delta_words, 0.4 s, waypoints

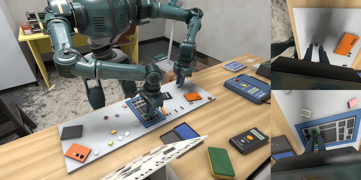R 63 501 476, 0 100 2, -50 -1 87, 13. L 248 494 695, 0 100 0, 30 0 -95, 21. Base. Camera 533, 0 61 79, 100 1 0

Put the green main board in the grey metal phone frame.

R down 1 tipaway 0 open 11 L right 0
